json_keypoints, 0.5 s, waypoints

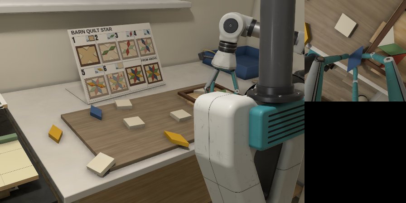R 476 -337 852, -1 7 -100, 7 -99 -7, 45, tips 0 -28 200, 25 15 200, -25 15 200. Base. Camera -221 447 1316, 74 -53 -41, -56 -83 7
{"arm": {"points": [476.9, -345.7, 971.8, 473.3, -304.8, 854.5, 478.1, -369.4, 849.8], "thumb": [0.0, -28.3, 199.8], "index": [25.1, 14.7, 199.7], "middle": [-25.1, 15.0, 199.6]}, "base": [0.0, 0.0, 0.000]}

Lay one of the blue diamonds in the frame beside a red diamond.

{"arm": {"points": [528.4, -476.6, 969.4, 519.9, -434.6, 854.6, 534.4, -481.9, 847.1], "thumb": [0.0, -24.7, 199.8], "index": [22.1, 12.1, 199.0], "middle": [-22.3, 12.2, 198.7]}, "base": [-0.1, 0.2, 0.000]}
